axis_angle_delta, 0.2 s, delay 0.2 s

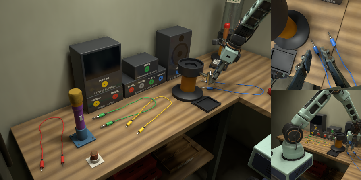R 524 -224 71, 26 16 -95, 53 -85 0, 29. Base. Camera -98 719 671, 68 -50 -53, -59 -81 -1

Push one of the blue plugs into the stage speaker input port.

position: 0.1 0.1 -3.6; rotation: 0.01 0.01 1.00 9.9
